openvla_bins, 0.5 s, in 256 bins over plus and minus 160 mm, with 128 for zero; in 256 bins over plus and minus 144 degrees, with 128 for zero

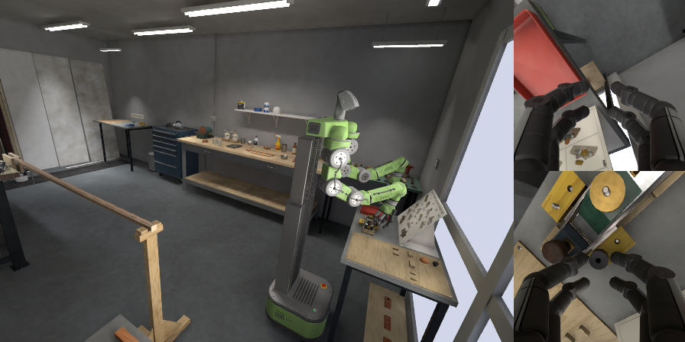R 783 341 1445, -28 91 30, 91 16 38, 27, tips 18 -21 147, 18 22 147, -18 21 147, -18 -21 147. L 1026 178 1727, -9 95 32, 88 -7 46, 26, tips 18 21 146, 18 -21 147, -18 -21 147, -18 21 147. Base. Camera 766, 8 -94 -32

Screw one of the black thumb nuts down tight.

137 125 138 145 83 106 54 128 128 128 128 128 128 128 128 128 128 128 128 128 128 128 128 128 128 52 128 128 128 128 128 128 128 128 128 128 128 128 128 128 128
